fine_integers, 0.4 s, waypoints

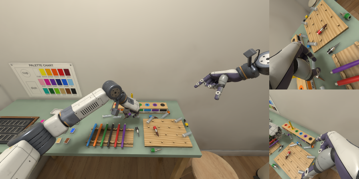R 587 -330 261, -26 56 -79, 95 31 -9, 72, tips 15 -12 123, 15 106 124, 6 44 74, -10 40 66, -21 39 60. L 597 28 80, 21 14 -97, -11 99 11, 11, tips 15 -29 124, 15 -65 125, 7 -44 74, -10 -40 66, -21 -39 60. Base. Camera 139 1 559, 84 1 -55, 1 -100 0
58746,-33020,26050,-15153,-20220,-4182,7196,1515,-1231,12299,1537,10554,12377,609,4376,7410,-970,3991,6625,-2144,3906,5995,59652,2801,8003,-1450,29165,1851,1065,1532,-2888,12410,1517,-6530,12544,653,-4376,7422,-964,-4014,6562,-2146,-3881,5998,0,0,0

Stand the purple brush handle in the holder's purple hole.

58744,-33022,26054,-15153,-20220,-4182,7187,1492,-1200,12307,1544,10566,12407,599,4339,7472,-975,3991,6609,-2127,3907,5990,53314,4415,7966,-774,33802,2298,1045,1529,-2826,12412,1514,-6512,12538,569,-4393,7352,-967,-4006,6560,-2128,-3879,6001,-15,0,0
